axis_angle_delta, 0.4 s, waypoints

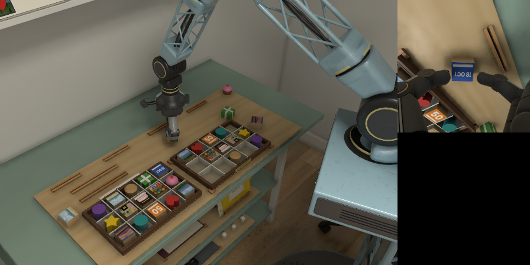R 706 -118 49, 2 -3 -100, 58 -82 4, 44, tips 0 -35 158, 30 124 157, 0 33 160, -30 125 157. Base. Camera 170 917 987, 30 -72 -63, -92 -40 2

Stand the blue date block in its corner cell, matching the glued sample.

position: 0.0 0.1 -1.1; rotation: -0.77 -0.10 -0.63 0.6; thumb: 0.0 0.0 0.0; index: 0.0 0.0 0.1; middle: 0.0 0.0 0.0; ring: 0.0 0.0 0.0
base: 0.0 0.0 0.0
